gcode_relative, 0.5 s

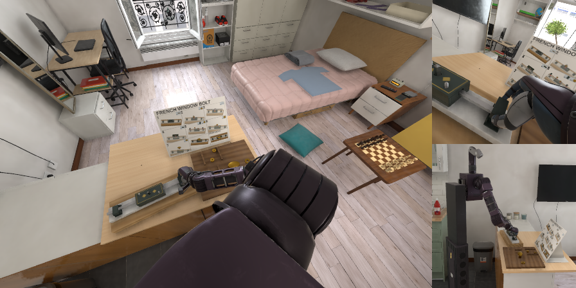R 417 -140 107, 25 30 -92, 93 -34 14, 21, tips 12 16 105, 12 61 105, 5 38 53, -9 36 47, -18 35 42. Base. Head -48 55. Camera 98 -56 810, 38 -43 -82, -74 -67 0

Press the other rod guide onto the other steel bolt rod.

G91 G1 X3.3 Y-0.5 Z-5.6 A-2.2 B9.0 C-0.4 S5.0
